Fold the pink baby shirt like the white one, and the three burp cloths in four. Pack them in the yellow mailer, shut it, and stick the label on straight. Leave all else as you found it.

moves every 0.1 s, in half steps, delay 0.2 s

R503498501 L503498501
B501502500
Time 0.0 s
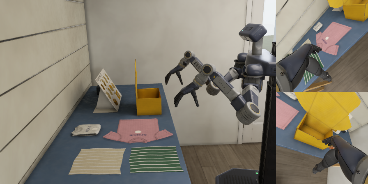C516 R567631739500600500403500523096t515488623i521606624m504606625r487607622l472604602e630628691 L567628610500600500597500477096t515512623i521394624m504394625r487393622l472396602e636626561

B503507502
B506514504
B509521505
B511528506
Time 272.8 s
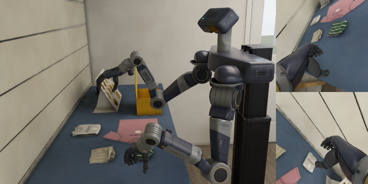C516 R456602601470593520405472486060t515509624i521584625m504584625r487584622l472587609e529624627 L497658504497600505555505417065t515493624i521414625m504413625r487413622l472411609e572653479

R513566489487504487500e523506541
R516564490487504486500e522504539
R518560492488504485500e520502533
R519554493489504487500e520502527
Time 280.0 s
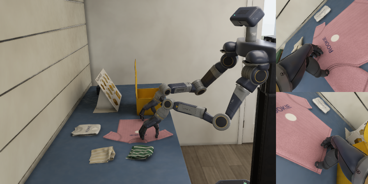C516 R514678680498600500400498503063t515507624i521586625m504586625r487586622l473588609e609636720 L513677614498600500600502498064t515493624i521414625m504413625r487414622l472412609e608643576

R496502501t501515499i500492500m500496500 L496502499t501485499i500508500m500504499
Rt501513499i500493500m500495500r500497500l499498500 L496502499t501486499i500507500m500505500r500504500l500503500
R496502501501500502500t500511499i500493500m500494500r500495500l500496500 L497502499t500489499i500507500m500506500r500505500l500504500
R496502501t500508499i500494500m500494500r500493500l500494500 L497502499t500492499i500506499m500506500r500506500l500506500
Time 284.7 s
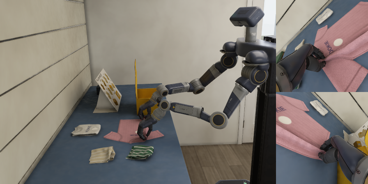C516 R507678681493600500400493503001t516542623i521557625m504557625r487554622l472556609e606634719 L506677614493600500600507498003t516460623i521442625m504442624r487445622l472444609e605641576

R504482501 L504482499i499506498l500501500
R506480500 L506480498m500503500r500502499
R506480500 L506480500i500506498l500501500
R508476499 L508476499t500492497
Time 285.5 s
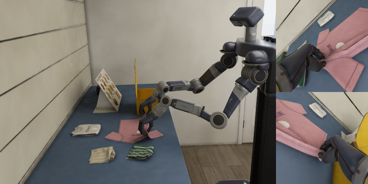C516 R510670681493600500400493503000t516541623i521557625m504556624r487553622l472555609e607633721 L508669614492600500600508498002t516460623i521443625m504443625r487447621l472446609e604640575

L506486500m500503499l500501500
L502496499r500501500
R502500499
hold
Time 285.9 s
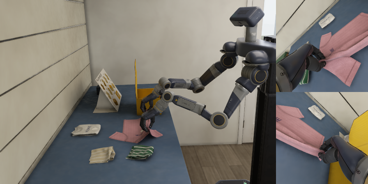C516 R511665681493600500400493503000t516541623i521557625m504556624r487553622l472555609e607633721 L510665614492600500600508498002t516461623i521443625m504444625r487448621l472446609e604640574

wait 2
L504498499t500490497m500503499
hold
L501498497
Li499508498m500504499r500501500
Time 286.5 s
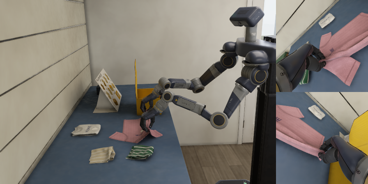C516 R511665681493600500400493503000t516541623i521557625m504556624r487553622l472555609e607633721 L510665613493600500600507498002t516460623i521443626m504444625r487448622l472447609e605640574

L502498499i499508497l500501500
Lt500490496m500504498
Lt500489496r500501500
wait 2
R505480496499500503500 L505480496501500502500
R509460495499500504500e494490508 L511460494501500504500
R513452494 L513452494
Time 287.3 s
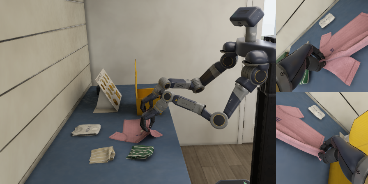C516 R511664680492600500400492503000t516541623i521557625m504556624r487553622l472555609e607633722 L510663613492600500600508498002t516461623i521443625m504444625r487449622l472448609e604640574

R514454493501500504500 L513454494499500504500
R513456494 L512454492
R513456494499500503500 L514456491501500502500
R514456491499500503500 L514456493501500502500
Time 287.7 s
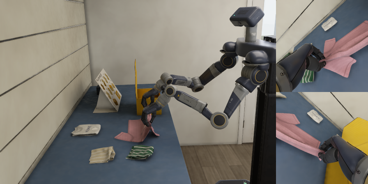C516 R514654679489599501401489503000t516541623i521557625m504556624r487553622l472555609e606631723 L512653612489599500599511498002t516461623i521443625m504444625r487449622l472448609e604640573

R516456490501500504500 L514456491499500504500
R516456490501500504500 L516456490
R516456490e489484506 L518456490499500503500e492490488
R518456490499500503500e489482506 L518458492501500504500e492490488
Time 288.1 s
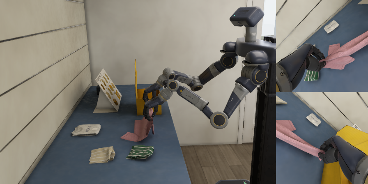C516 R516644677487599501401487503000t516541623i521557625m504556624r487553622l472555609e604629724 L515644610487599500599513498002t516461623i521443625m504444625r487450622l472448609e603639572

R518456490499500504500 L518460492501500504500
R520458491 L518458490
R520460491501498502500 L519458489499500503500
R521458488501498504500 L521458488499500504500
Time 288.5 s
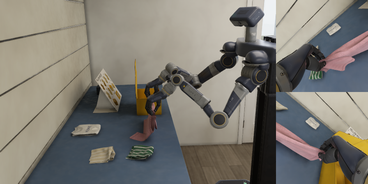C516 R520635675484599500401484503000t516541623i521557625m504556624r487553622l472555609e602626724 L518635608484599501599516498002t516461623i521443625m504444625r487450622l472448609e602637570

R521458488501500504500 L524460490
R524460490499500504500 L524460490501500502500
R526462489 L524460490501500504500
R526462489501500502500 L526462489499500504500
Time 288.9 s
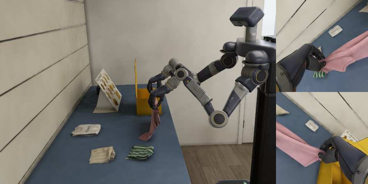C516 R524626673481598500402481502000t516541623i521557625m504556624r487553622l472555609e600624724 L523626606482598501598518498002t516461623i521443625m504444625r487450622l472448609e601635569

R528462488501500504500t500507498e488482502 L528464488
R530464490e489480504 L530466490499500503500
R533468491499500503500 L533466491
R535470490499500503500i499493498l500499500 L535468490501500504500
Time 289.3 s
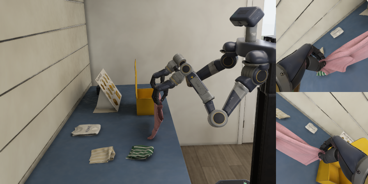C516 R529619671479598501402479502000t517542623i521557625m504556624r487553622l472555609e599621724 L527619603479598500598521498002t516461623i521443625m504444625r487450622l472448609e600634568

R537472491501500504500r500499500 L537472491
R540476493501500504500t500507497 L540478493499500503500
R540482495m500498500 L540482495499500503500
R527490497 L527490497
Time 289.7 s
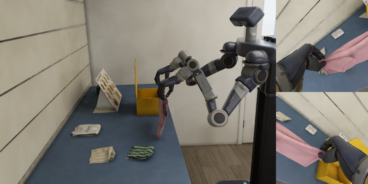C516 R537613668476597501403476502000t516542623i521557625m504556624r487552622l472554609e597619724 L536612601476597500597524498002t516461623i521443625m504444625r487450622l472448609e600633566

R510496499500500500500
Rm500498499
hold
hold
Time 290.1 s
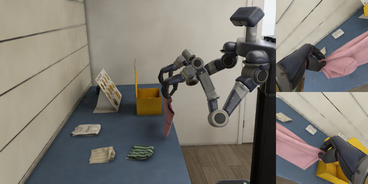C516 R541611668476597501403476502000t516541623i521557625m504555625r487552622l472554609e597619724 L539611601476597500597524498002t516461623i521443625m504444625r487450622l472448609e600634566

hold
hold
hold
hold
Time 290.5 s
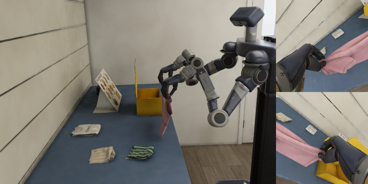C516 R541611668476597501403476502000t516541623i521557625m504555625r487552622l472554609e597619724 L539611601476597500597524498002t516461623i521443625m504444625r487450622l472448609e600633566

hold
hold
hold
hold
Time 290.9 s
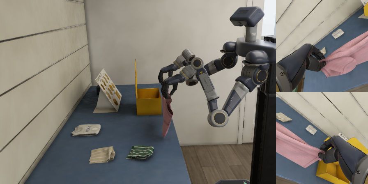C516 R541611668476597501403476502000t516541623i521557625m504555625r487552622l472554609e597619724 L539611601476597500597524498002t516461623i521443625m504444625r487450622l472448609e600633566

hold
hold
hold
hold
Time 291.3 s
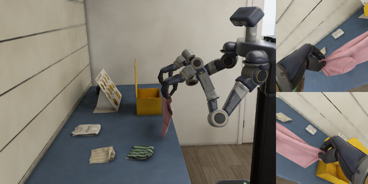C516 R541611668476597501403476502000t516541623i521557625m504555625r487552622l472554609e597619724 L539611601476597500597524498002t516461623i521443625m504444625r487450622l472448609e600633566

hold
hold
hold
hold
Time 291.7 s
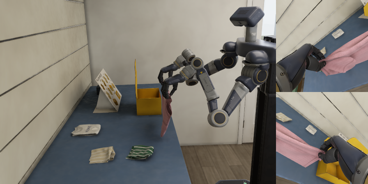C516 R541611668476597501403476502000t516541623i521557625m504555625r487552622l472554609e597619724 L539611601476597500597524498002t516461623i521443625m504444625r487450622l472448609e600634566

hold
hold
hold
R492504501501500502500 L492504501501500502500
R479512501 L481510500501500504500
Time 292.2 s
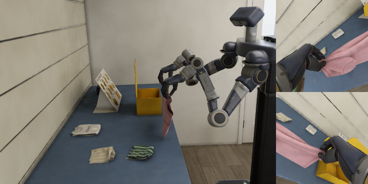C516 R541611668476597501403476502000t516541623i521557625m504555625r487552622l472554609e597619724 L539611601476597500597524498002t516461623i521443625m504444625r487450622l472448609e600634566

R475516500499500504500 L476516498499500504500e510508492
R476514498 L474516498
R476514498499500504500 L474514498501500504500
R476514498 L477514500501500504500
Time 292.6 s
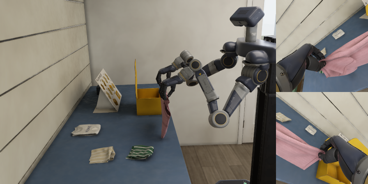C516 R536614668474597500403474502000t516541623i521557625m504555625r487552622l472554609e598621724 L534614601474597500597526498002t516461623i521443625m504444625r487450622l472448609e601635565

R475520500501500504500e508506504 L477520500499500504500
R475528500500500506500e512512504 L473528501500500506500
R473532503500500506500 L473532501500500506500
R473530501500500506500 L473530501500500506500
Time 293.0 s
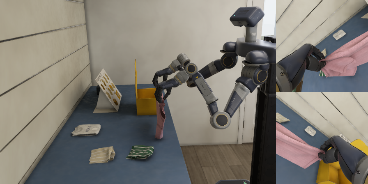C516 R530618668472596501404472502000t516541623i521557625m504555625r487552622l472554609e599622724 L529617601472596501596528498002t516460623i521443625m504444625r487450622l472448609e603636566

R473530501500500506500 L472530499500500506500
R473530501500500506500 L475530500500500506500
R473530501500500506500 L475530500500500506500
R473530501500500506500 L473530501500500506500
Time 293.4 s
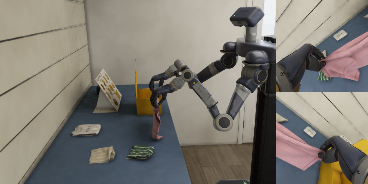C516 R523626668468595501405468502000t516541623i521557625m504555625r487552622l472554609e602626724 L521625601468595501595532498002t516460623i521443625m504444625r487449622l472448609e608641567

R473530501500500506500 L473532501500500506500
R473530501500500506500 L473530501501500508500
R477524500500500506500 L475524502
R479518501500500506500e502500499 L477518501500500506500
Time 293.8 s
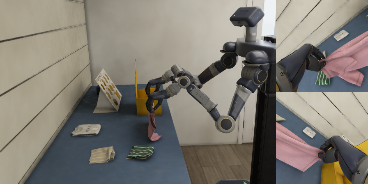C516 R516632668464593501407464502000t516541623i521557625m504555625r487552622l472554609e604629723 L515632601464593501593536498002t516460623i521443625m504444625r487449622l472448609e611643568

R477516501499500504500 L477512500500500506500
R477514501499500504500 L478514499502500506500
R479514501500500506500 L479516501500500506500
R479516501500500506500 L479516501
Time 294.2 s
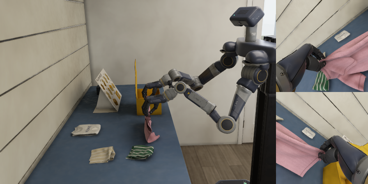C516 R510637668461592501408461502000t516541623i521557625m504555625r487552622l472554609e604630722 L509637601460592501592540498002t516460623i521443625m504444625r487449622l472448609e611643568

R483520500499500504500 L481518500499500504500
R485522501499500504500 L485522499
R487524500499500504500 L487526500501500504500
R487524500 L487524500502500506500
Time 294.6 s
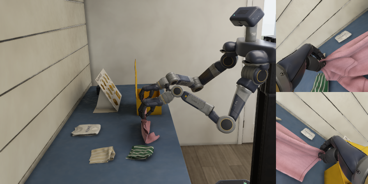C516 R506641668457590501410457502000t516541623i521557625m504555625r487552622l472554609e605631721 L504641601457590501590543498002t516460623i521443625m504444625r487449622l472448609e611644569

R487526500499500504500 L487524500
R485524501 L485524501499500504500
R485524501499500504500 L485524501499500504500
R487522500 L487524500499500504500
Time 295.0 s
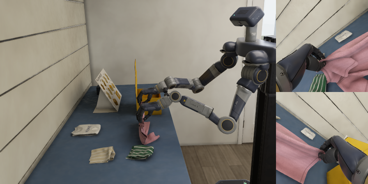C516 R502647668455589501411455502000t516541623i521557625m504555625r487552622l472554609e606633719 L500647601455589501589545498002t516460623i521443625m504444625r487449622l472448609e613645570

R494514500501500502500 L494514500
hold
hold
hold
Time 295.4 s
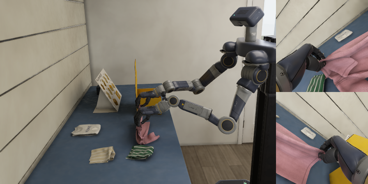C516 R499651669453588501412453502000t516541623i521557625m504555625r487552622l472554609e606634718 L498651602453588501588547498002t516460623i521443625m504444625r487449622l472448609e613645571

hold
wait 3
R515506499499502504500e508508504 L513506500501500504500
R525514500501502508500 L521514499500502506500
R530516500501502508500 L525516500500502506500
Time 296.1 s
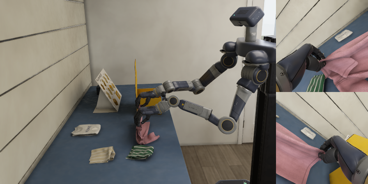C516 R500651668453588501412453502000t516541623i521557625m504555625r487552622l472554609e606634718 L498651602453588501588548498002t516460623i521443625m504444625r487449622l472448609e613645571

R529516498501502508500 L525516500501502508500
R527520499501502508500 L523518499501502508500
R528522501501502508500 L523520499501502508500e532512500
R527520499501502508500 L522520501501502508500
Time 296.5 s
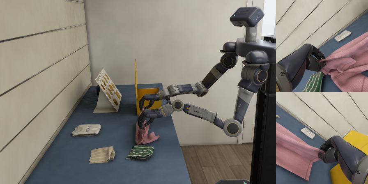C516 R506656668447585502415447503000t516542623i521557625m504555625r487552622l472554609e615641718 L503655601447585502585553497002t516460623i521443625m504444625r487449622l472448609e622651572

R527520499501502508500 L523520499500502506500
R525520500501502508500 L523520499500502506500
R525520500501502508500 L522518501501502508500
R525522500501502508500 L521518499501500508500
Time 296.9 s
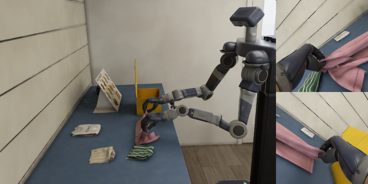C516 R511660668442581504419442504000t516542623i521557625m504555625r487552622l472554609e623646716 L508660601443582503582557495002t516460623i521443626m504444625r487449622l472448609e630653573

R525522498501500508500 L521520499501500508500
R525522500501502508500 L521520499501502508500
R525522500499502509500 L521520499500502506500
R525522500499502509500 L521522499500502506500
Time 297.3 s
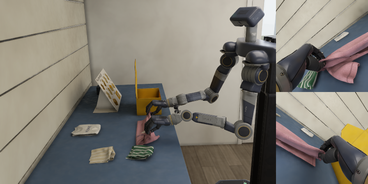C516 R516665668437577505423437505000t516542623i521557625m504555625r487552622l472554609e632651712 L512664601438578504578562495002t516460623i521443626m504444625r487450622l472448609e638656576

R523524500501502508500 L521522499501502508500
R523524500501502508500e533510484 L521522499501502508500
R523522500501502508500 L519520500500502506500
R523522500501502508500 L519520500500502506500
